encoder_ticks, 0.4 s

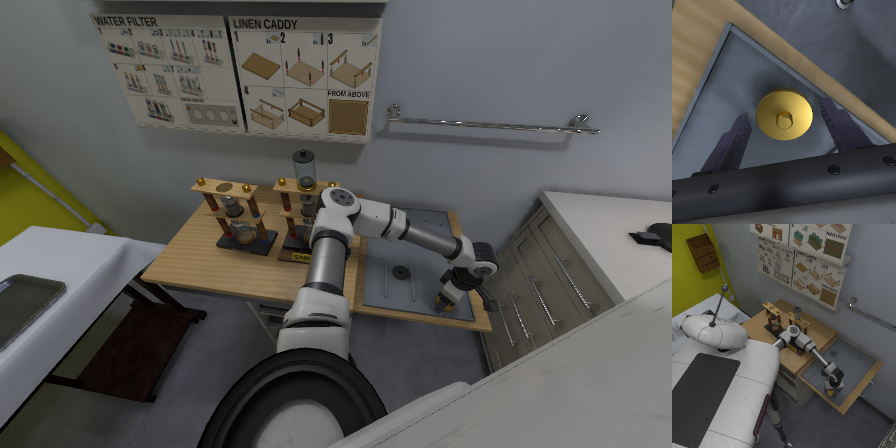R joints 20 88 108 103 96 73 37, 402 -454 4, -1 0 -100, -33 94 1, 76. Torso joints 681. Base. Head -21 47. Camera 244 -29 673, 64 -24 -73, -36 -93 0
2270,3047,3278,3223,3141,2877,2467,76,681,0,0,2048,1809,2583

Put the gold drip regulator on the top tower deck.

2270,3046,3278,3223,3140,2877,2468,72,681,0,0,2048,1809,2583
